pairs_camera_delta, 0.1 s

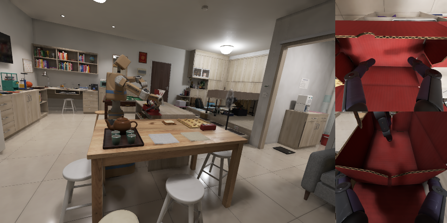R -193 -8 1831, -35 38 85, 93 1 37, 126, tips 0 -90 135, 0 85 139. L -250 -71 1943, 22 93 28, -41 -17 90, 76, tips 0 47 146, 0 -46 147. Base. Camera 386, 9 -98 -19

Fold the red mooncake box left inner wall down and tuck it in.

R: position x=-2 y=+3 z=+1 rotation rx=-0.1 ry=-0.3 rz=+0.2 thumb thumb_x=+0 thumb_y=+11 thumb_z=+6 index index_x=+0 index_y=-18 index_z=+8 | L: position x=+9 y=-39 z=-15 rotation rx=-2.8 ry=-5.2 rz=-6.0 grip=+6 thumb thumb_x=+0 thumb_y=+2 thumb_z=+0 index index_x=+0 index_y=-3 index_z=+0 | base forward=+0 left=+0 turn_left=+0.0
